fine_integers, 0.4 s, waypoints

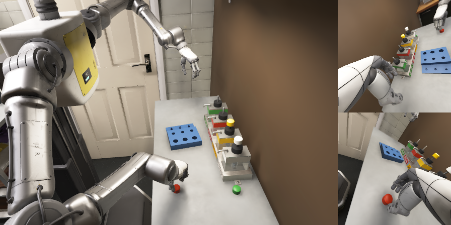R 427 -236 902, 0 0 -100, 50 87 0, 41, tips 14 22 134, 26 79 136, 7 79 135, -11 43 71. L 550 344 1100, 0 0 -100, -71 71 0, 52, tips 13 -16 134, 25 -85 136, 7 -85 135, -11 -44 71. Base. Camera 431 -769 1615, -1 82 -57, 100 -3 -7
42735,-23554,90210,8113,30336,-24,4094,1385,2199,13440,2568,7921,13575,700,7905,13534,-1089,4340,7132,54997,34355,110021,11979,-29040,0,5203,1301,-1637,13359,2532,-8462,13552,691,-8457,13518,-1073,-4353,7106,0,0,0

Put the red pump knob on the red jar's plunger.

42675,-23501,89635,8109,30343,-52,4118,1363,2190,13439,2566,7940,13578,717,7899,13532,-1091,4339,7141,55054,34379,109970,11972,-29032,4,5223,1333,-1640,13363,2541,-8506,13549,622,-8457,13523,-1076,-4310,7046,-5,-7,-1
